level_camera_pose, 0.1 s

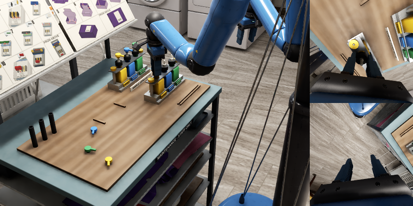R 387 736 1670, -6 99 15, -92 1 -40, 53. L -18 796 1507, 0 100 0, -31 0 95, 33. Base. Camera 941, -2 54 84, 100 3 0
R597684667494599515408501460053 L496699627500600500469500595033 B500500500

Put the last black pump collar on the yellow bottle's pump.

L496699627500600500519500598023
